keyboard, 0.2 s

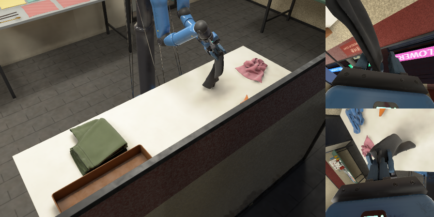R 332 923 1477, 55 81 22, -75 59 -30, 7. L 354 950 1474, 37 0 -93, 75 -59 30, 52. Base. Camera 1246, 0 69 72, 100 0 0

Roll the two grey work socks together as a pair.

R> x7 L> x22
